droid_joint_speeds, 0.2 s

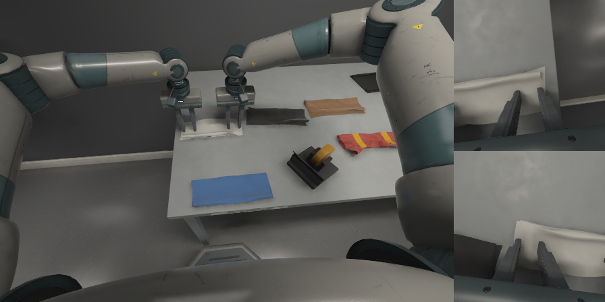R joints 101 21 -115 94 -82 68 -110, 622 -85 865, 0 0 -100, 0 100 0, 33. L joints 90 25 -99 95 -91 81 -111, 624 96 865, 0 0 -100, 0 100 0, 33. Torso joints 671. Base. Head -6 54. Camera 127 -7 1386, 58 -6 -82, -10 -100 0

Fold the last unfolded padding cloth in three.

[0.00, -0.03, 0.01, -0.02, 0.01, 0.01, 0.00, 0.79, 0.00, -0.03, 0.00, 0.00, -0.01, 0.00, 0.03, 0.79, -0.001, 0.000, 0.000, 0.00, 0.00, 0.00]
